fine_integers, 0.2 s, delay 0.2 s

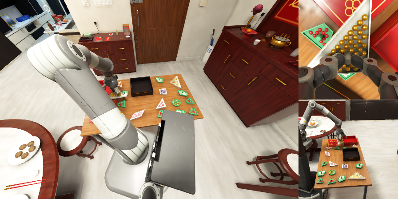R 404 -408 141, 8 -3 -100, 91 -41 8, 7, tips 0 -17 176, 30 98 176, 0 13 178, -30 98 176. Base. Head -76 53. Camera -41 85 812, 15 -58 -80, -97 -25 0
40402,-40836,14144,25768,16700,738,690,0,-1708,17555,3034,9806,17556,0,1312,17786,-3034,9802,17561,0,0,0,-13212,9294

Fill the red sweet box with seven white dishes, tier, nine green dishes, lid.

51525,-42855,13889,25797,16386,793,0,0,-274,16963,3034,9447,17616,0,-699,16883,-3034,9640,17509,7,0,-3,-13207,9293
